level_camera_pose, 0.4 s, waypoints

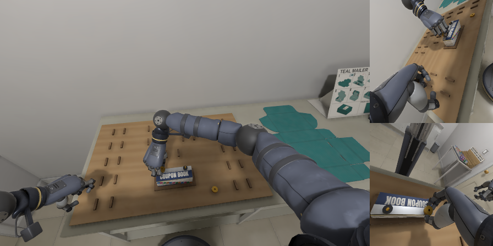R -100 597 286, 0 100 0, -32 0 -95, 19, tips 15 27 124, 24 62 125, 6 60 126, -10 40 66, -22 39 60. L -354 564 165, 0 100 0, -53 0 -85, 18, tips 17 -24 106, 17 -70 108, 6 -44 74, -10 -41 66, -21 -39 60. Base. Camera 1550, 0 73 68, 100 0 0
R475649321500600500468500405019t500500500i500500500m500500500r500500500l500500500 L412641291500600500447500415018t500500500i500500500m500500500r500500500l500500500 B500500500

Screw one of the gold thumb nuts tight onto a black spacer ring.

R476649321501600500410500456001t503521494i499489497m500493495r500500495l501501495 Lt499500500
